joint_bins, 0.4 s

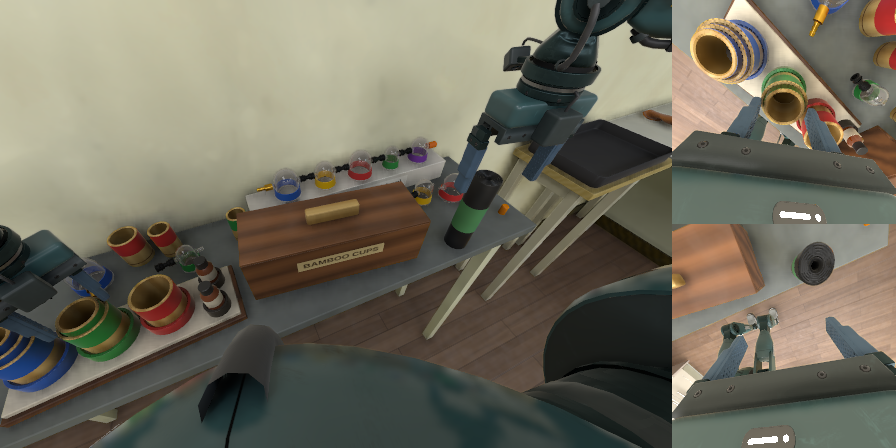R joints -15 113 27 120 -65 88 -141, 348 -339 252, 0 0 -100, -2 -100 0, 110. L joints 91 73 -94 123 -91 88 -88, 368 307 123, 0 1 -100, 67 -74 0, 62. Torso joints 417. Base. Camera 106 -21 494, 65 -18 -74, -26 -96 0

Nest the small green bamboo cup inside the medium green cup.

127 128 128 127 128 127 128 255 153 112 138 117 153 152 134 132 128 128 128 128
